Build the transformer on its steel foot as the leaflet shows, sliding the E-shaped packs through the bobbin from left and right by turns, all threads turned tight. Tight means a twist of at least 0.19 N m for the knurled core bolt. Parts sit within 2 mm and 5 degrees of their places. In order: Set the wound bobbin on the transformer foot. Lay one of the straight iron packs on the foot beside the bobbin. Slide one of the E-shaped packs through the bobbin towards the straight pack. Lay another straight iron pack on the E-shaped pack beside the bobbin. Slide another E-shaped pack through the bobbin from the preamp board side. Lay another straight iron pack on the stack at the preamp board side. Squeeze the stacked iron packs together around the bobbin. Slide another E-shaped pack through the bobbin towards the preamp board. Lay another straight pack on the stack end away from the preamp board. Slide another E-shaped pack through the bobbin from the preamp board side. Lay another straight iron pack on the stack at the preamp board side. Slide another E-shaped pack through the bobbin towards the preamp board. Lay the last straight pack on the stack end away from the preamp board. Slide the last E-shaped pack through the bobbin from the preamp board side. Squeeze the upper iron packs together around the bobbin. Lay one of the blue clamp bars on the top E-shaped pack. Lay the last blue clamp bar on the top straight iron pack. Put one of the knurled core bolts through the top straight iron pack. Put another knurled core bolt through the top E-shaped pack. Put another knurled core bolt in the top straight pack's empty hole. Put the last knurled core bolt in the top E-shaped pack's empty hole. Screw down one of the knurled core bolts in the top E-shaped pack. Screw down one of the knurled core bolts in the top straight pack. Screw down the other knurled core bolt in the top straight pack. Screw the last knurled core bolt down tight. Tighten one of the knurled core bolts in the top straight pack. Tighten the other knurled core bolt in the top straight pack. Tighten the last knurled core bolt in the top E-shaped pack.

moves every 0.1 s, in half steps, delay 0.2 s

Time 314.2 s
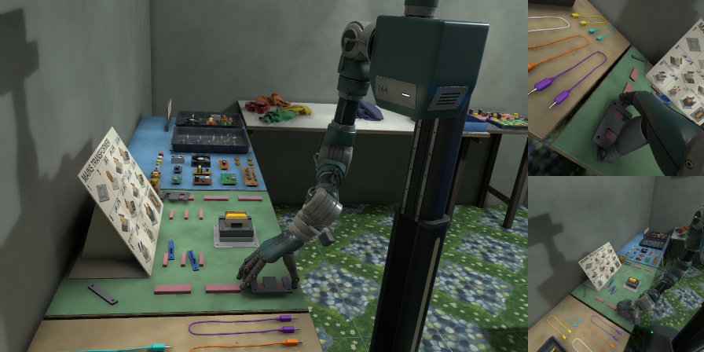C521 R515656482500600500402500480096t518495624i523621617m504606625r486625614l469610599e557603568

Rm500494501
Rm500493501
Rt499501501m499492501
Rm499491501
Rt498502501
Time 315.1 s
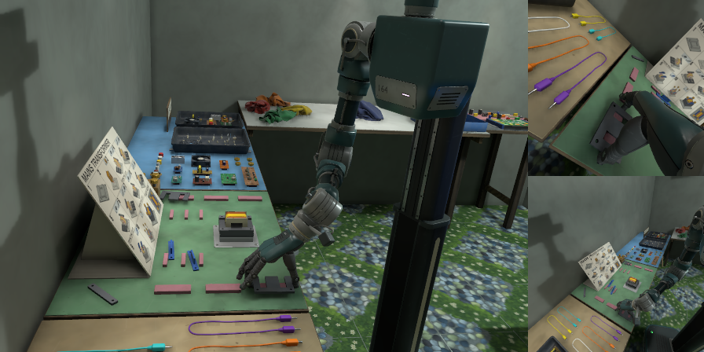C521 R515656482500600500402500480096t516492624i523621617m503599626r486625614l469610599e557603568

hold
R506498500500504500500t500501500i500502499m499500500
R508496499500506500500t500499500i500501500m500499501
Rt500498500m500500501
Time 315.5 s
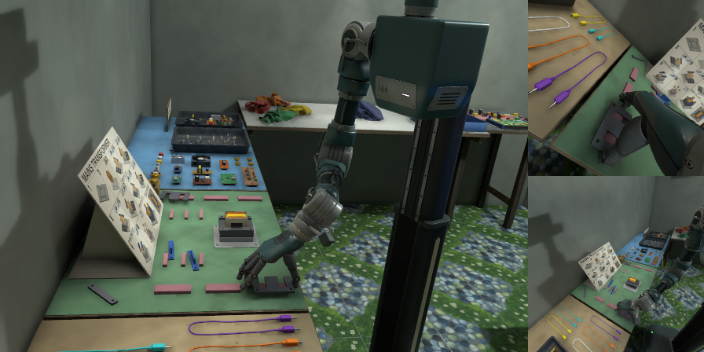C521 R515656482500600500402500481096t515492623i523621617m505600625r486625614l469610599e557603569

R504498499500502500500t500498500m500500501
Rt500498500m500502500
Rt500498500
Rt500497500i499496503m500502500r501495502l501499501
Rt500499500i499490506r501489505l502496502
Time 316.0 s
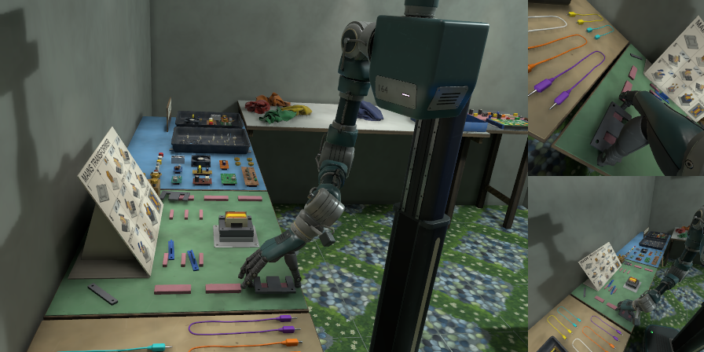C521 R516656482501600500401501484096t515489623i523622616m505602626r486625614l469610599e558603568

Rt500501500i499486507r501485506l502495503
Ri499488505r501488505l501496503
Rt501506501i501505498m499497500r499508496l499503499
Rt502508501i501506497r499509496l498505497
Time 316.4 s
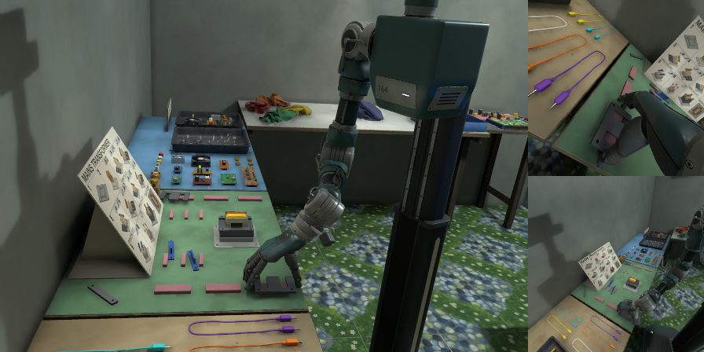C521 R516656482501600500401501484096t515489623i522610622m505604626r487611619l471606601e558603568

Rt502508501i501506497r499509496
Rt502511501i500504498r500505498
Rt502516501i500504498m501498499
Rt503520501i500504498r500503499
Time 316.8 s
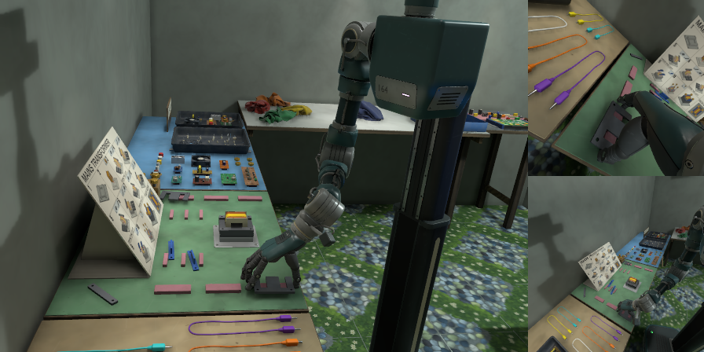C521 R516656482501600500401501484096t517495624i522612622m504603626r486620616l469610599e558603568

Rt503522500i500504498m502494500r499502499
Rt502522500m501491501
Rt501522499
R502498499i501504498r500501500
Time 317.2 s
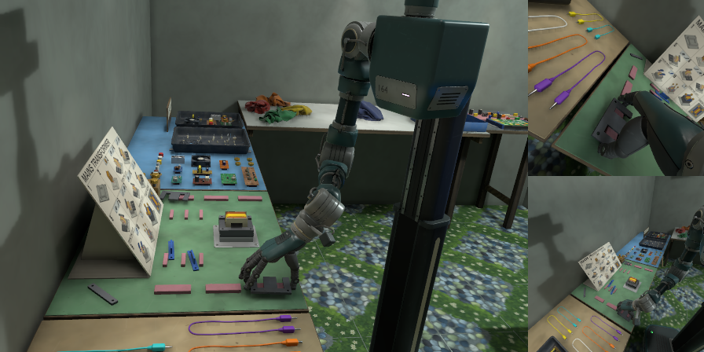C521 R516656482501600500401501483093t521504625i522617619m504609624r485624614l469610599e558603568

hold
hold
R498480501
R495464508
R482464538500498500500e484494538
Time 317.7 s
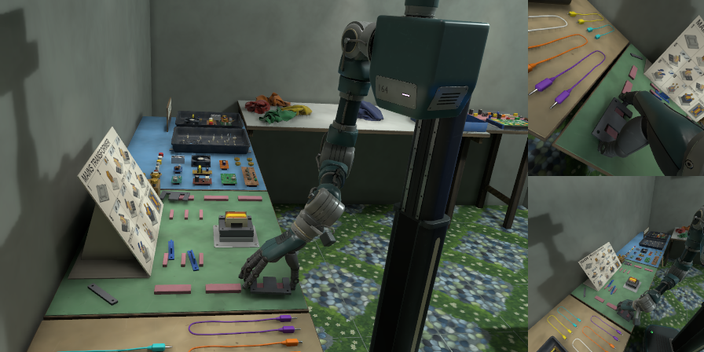C521 R516656482501600501401501483094t522506625i523620617m504611623r485625614l469610599e558603568

R468472571500496500500e475488571
R452476596500496500500e470480594
R446478609500494500500e469472603
R443480612500494500500e467462608
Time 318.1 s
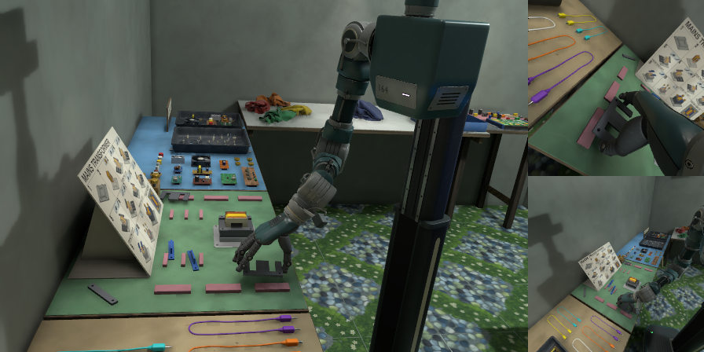C521 R510649493501600500402501482093t523509625i523620617m504613623r485625614l469610599e555602576

R447482611502494499500e468452605
R452484602502496499500e473448597
R461490591500496500500e479448584
R476502568e488458562
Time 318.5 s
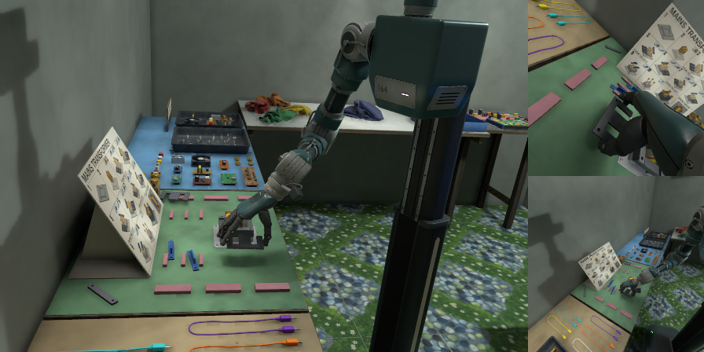C521 R498645517502600501403502477093t523509625i523620617m504613623r485625614l469610599e548594599

R489510545
R497508520
R502502506
hold
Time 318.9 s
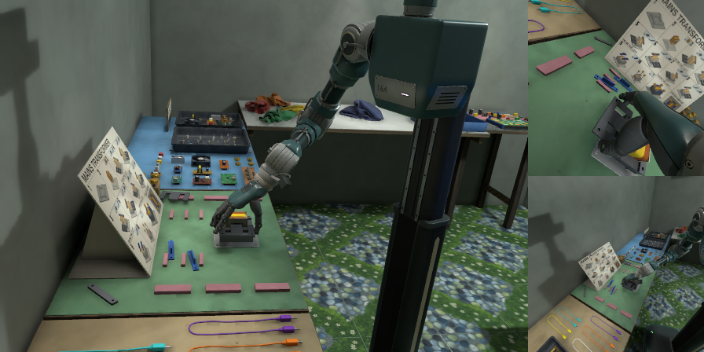C521 R493646530502600501403502476093t523509625i523620617m504613623r485625614l469610599e546585613

hold
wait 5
R503498501
R506500504502498499500
R507502508501496497500
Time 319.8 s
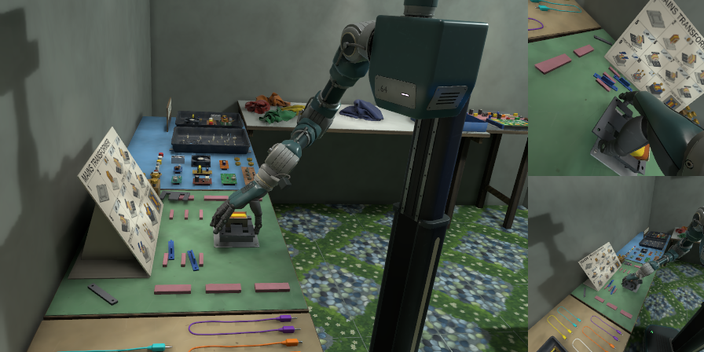C521 R493646530502600501403502476093t523509625i523620617m504613623r485625614l469610599e546585613

R505502509
R503500509500498500500
R503498508
R502498506
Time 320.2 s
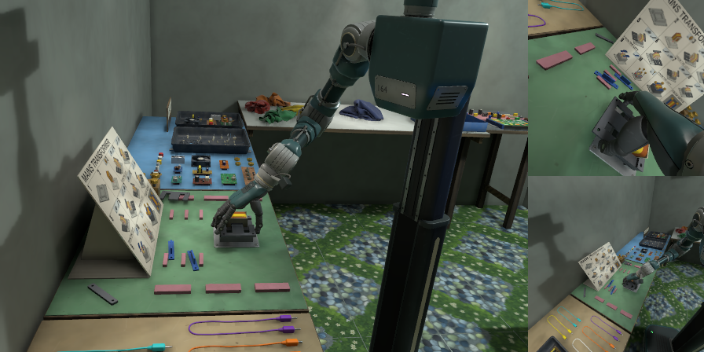C521 R494647532503600501403503474093t523509625i523620617m504613623r485625614l469610599e546583615

R501498508
R500498511
R500498511
R502498510
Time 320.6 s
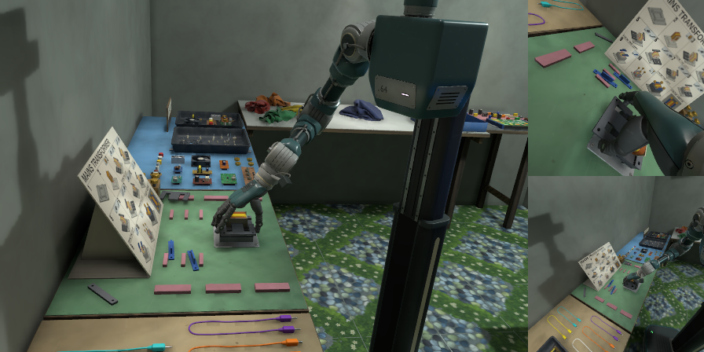C521 R494647534503600501404503474093t523509625i523620617m504613623r485625614l469610599e546582616

R502498510
R502498510
R502498510
R502498510
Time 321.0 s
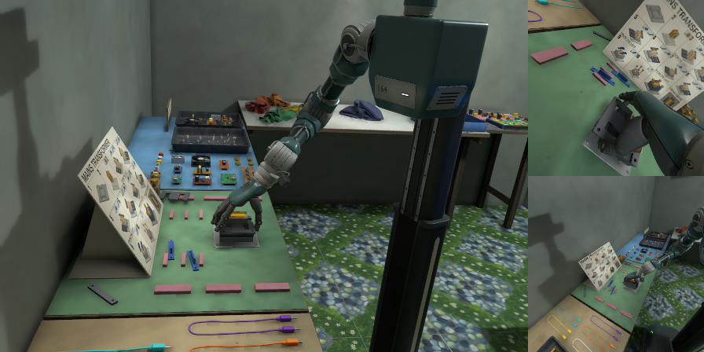C521 R493647537503600501404503474093t523509625i523620617m504613623r485625614l469610599e546581618

R502498510
R502496510
R500496511
R500498511
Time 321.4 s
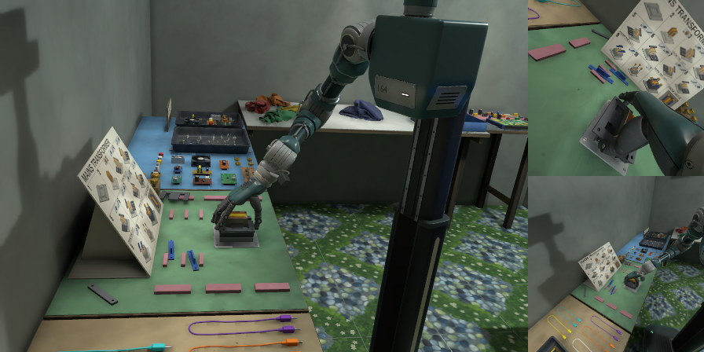C521 R493647539503600501404503474092t523509625i523620617m504614623r485625614l469610599e546579620

R502498510
R502498510
R501498508
R499500509
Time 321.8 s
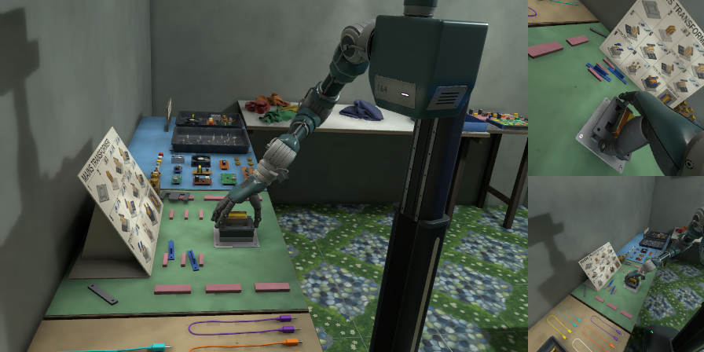C521 R493647541503600501404503474092t523509625i523620617m504614623r485625614l469610599e546577622

R500498511
R502498510
R501498508
hold
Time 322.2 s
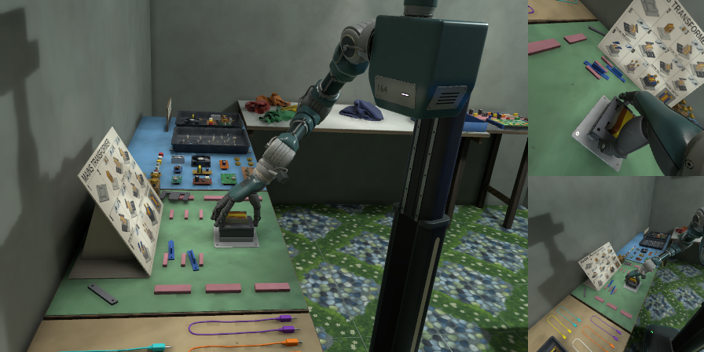C521 R492647544503600501404503474092t523509625i523620617m504613623r485625614l469610599e546576623

R503498501
hold
hold
hold
hold
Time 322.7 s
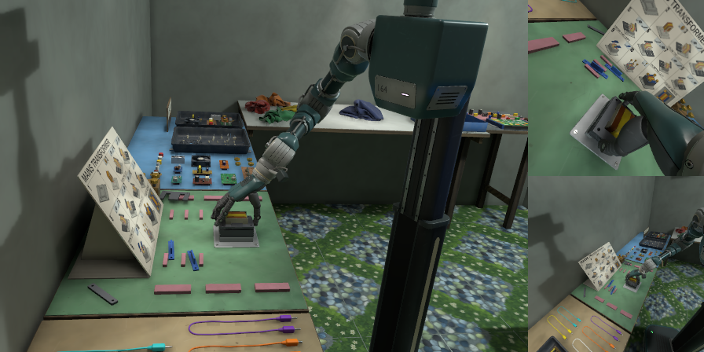C521 R492647545503600501404503474092t523509625i523620617m504614623r485625614l469610599e546575624

hold
R504500501
R504502501
hold
R504500499
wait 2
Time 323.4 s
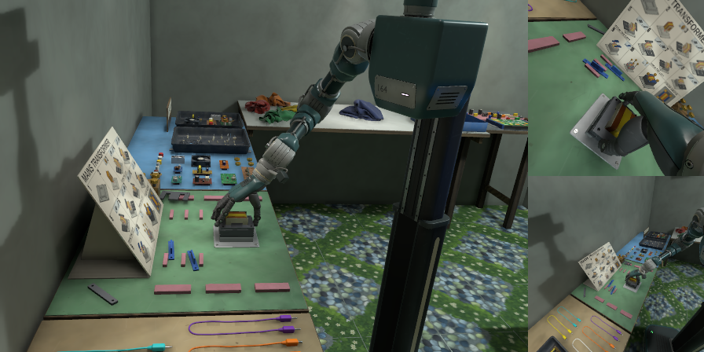C521 R492647545503600501404503474092t523510625i523620617m504614623r485625614l469610599e546575624

R502498499
hold
hold
Rt494497502i500504498m500503500
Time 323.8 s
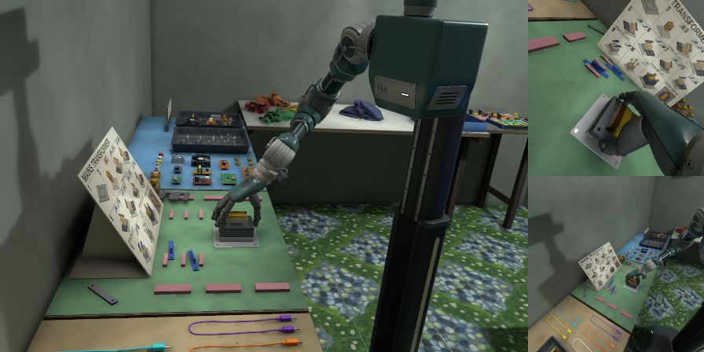C521 R492648545503600501404503474092t523510625i523620617m504614623r485625614l469610599e546575624

Rt494503502m500505499
Rt494504502m500505499
Rt496499500m500502499
R502502499t496489498m500498500
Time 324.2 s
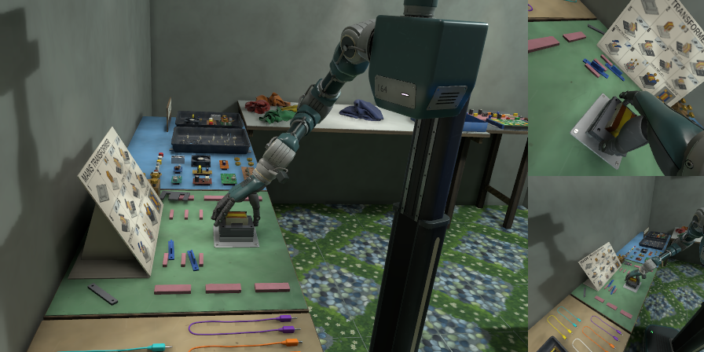C521 R493648545503600501404503474096t519508627i523623616m504617622r485625614l469610599e546575624

Rt496479495
R502500499t497485497m500498501
Rt499496499m500498502
Rt499502501m500496502
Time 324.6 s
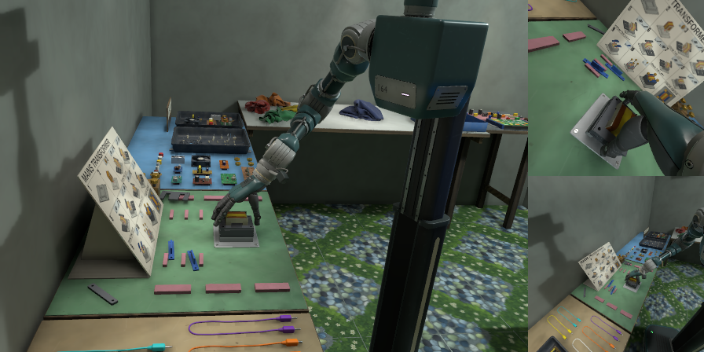C521 R493648545503600501404503474096t514499625i523624615m504617622r485625614l469610599e546575624

Rt500502501m500495502
hold
hold
R504486499m501497500
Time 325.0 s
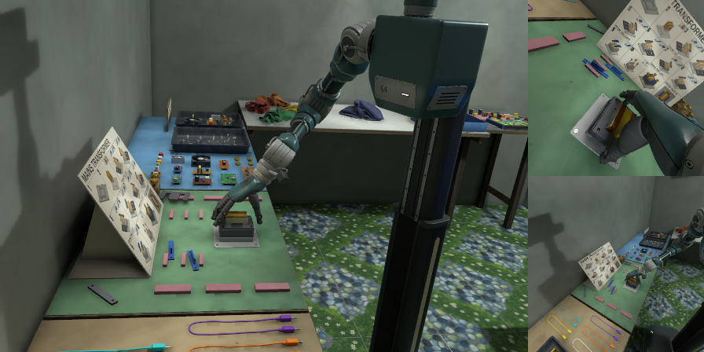C521 R492648545503600501404503474096t512494624i523624615m504615623r485625614l469610599e546575624

R503472497m501498499
R505460490m501499499
R505454483t499498499m500502499e482490502
R504460482t499497499m499502501
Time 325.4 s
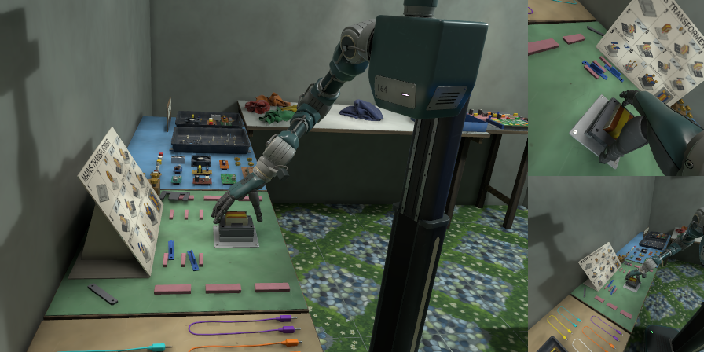C521 R493645545503600501404503474096t512494625i523624615m504613623r485625614l469610599e546574625

R503472484t499496499
R503486490m500501501
Rt499497499m500501500
R502498499m500501500
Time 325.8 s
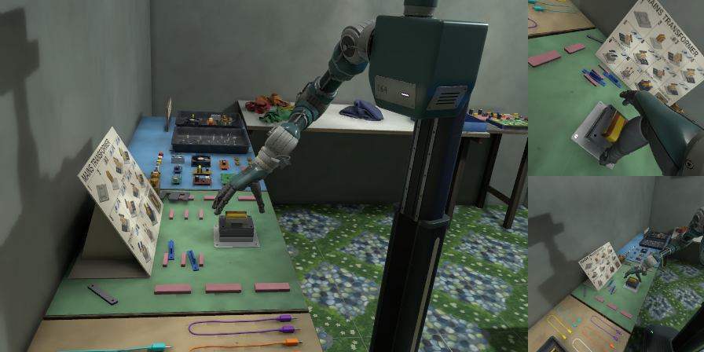C521 R493637542503600501404503474096t511491624i523624615m504615623r485625614l469610599e543573625

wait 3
Ri499499501m500499501
Rt501500500i497495503m500482502r500490504l500499501
Rt503500500i495488506m500449491r501455506l502479509
Rt504499500i494485507m501436466r504422480l507445502
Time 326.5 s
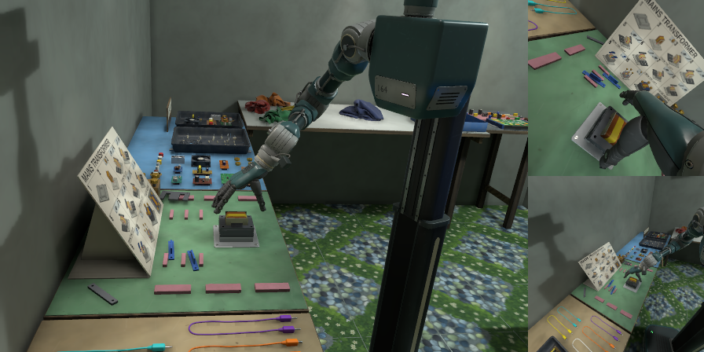C521 R493636541503600501404503474096t510488623i523624615m504616624r485625614l469610599e543573625

Ri495489504m502452452r505432451l510434473
Rm502480463r505466452l506457455
Rt501500500m501495483l503486463
Rm500499495l500499483
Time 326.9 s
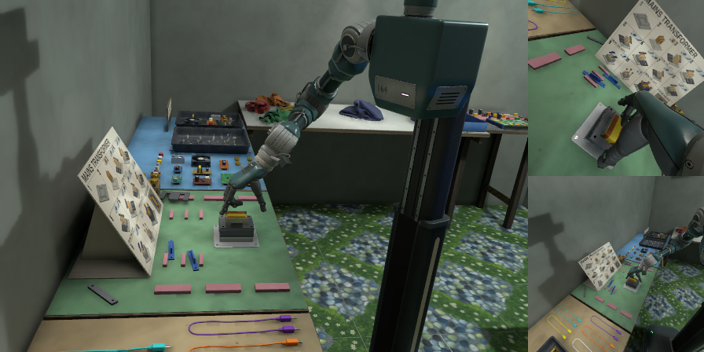C521 R493636541503600501404503474074t514488623i517605624m505548592r489546595l476553598e543573625

Rm500500498r500500495l501500494
Ri500504499
Rr500500498
hold
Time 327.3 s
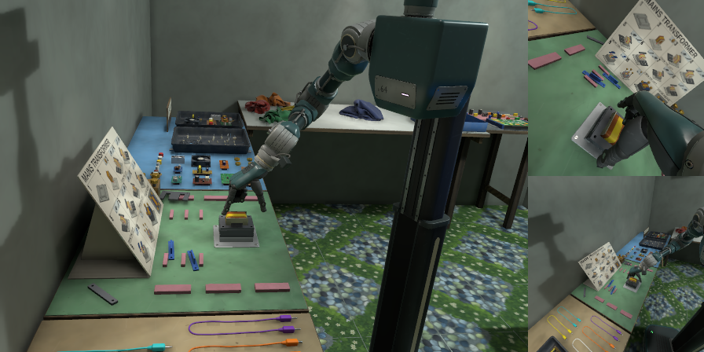C521 R493636541503600501404503474070t515488623i515602625m506544575r490540569l479539560e543573625

hold
hold
R488494483500496500500t500511502i500495502
R472486463500492500500t500516501i500489501
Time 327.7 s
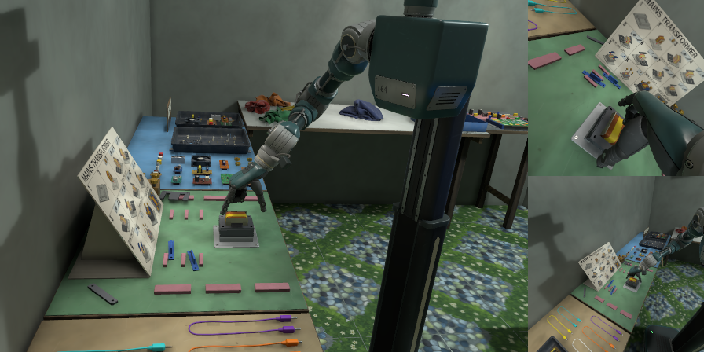C521 R493636541503600501404503474072t515488623i515606624m506544574r490540567l479539560e543573625

R454480442500488500500t500515498i500489501
R440476428500484500500t500511492i500488496
R432470418498480501500t501511485i500487488
R426468414499480503500t501510486i501486483
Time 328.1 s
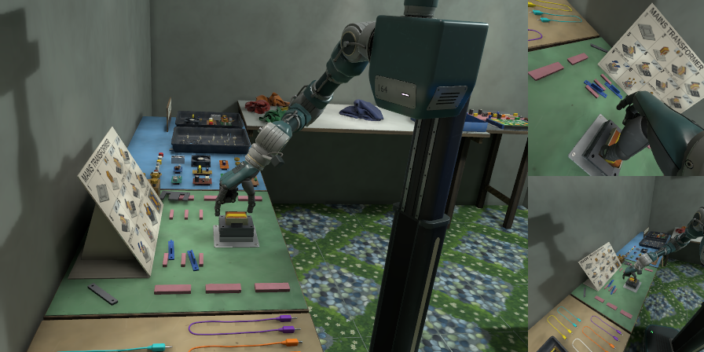C521 R485633533503600502406503467049t515505623i515594625m506544574r490540567l479539560e538576619

R426468412499480503500t501511490i501490487
R427468411498480501500t501510496i501490494
R428468413498478501500i501491499
R428468413499478503500t500503500i500495500
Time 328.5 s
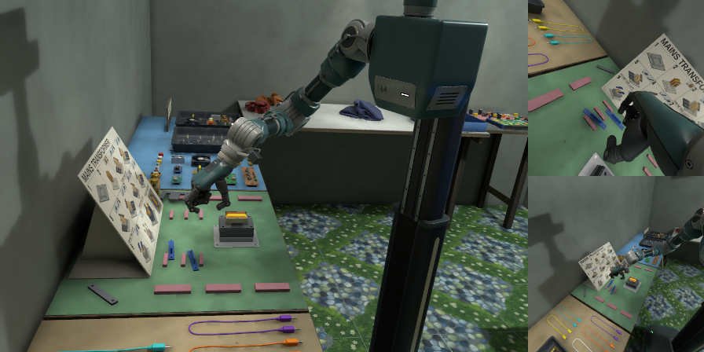C521 R469627514502600502412503453026t517519607i516576608m506544574r490540567l479539560e524581603

R429466415499480503500i500497500
R429468415499480503500
R428468413499480503500t500502499
R428468413498480501500i500497499r500501499
